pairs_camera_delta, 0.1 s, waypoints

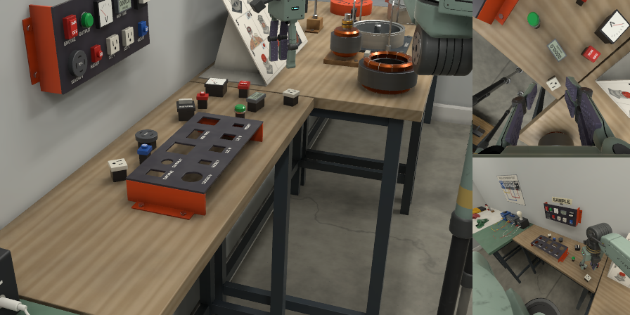R 111 -232 1478, 0 89 45, -40 -41 82, 51. Camera 578, 0 -89 -45

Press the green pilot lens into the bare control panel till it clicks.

position x=-15 y=+14 z=-8 rotation rx=+0.1 ry=+12.0 rz=+6.2
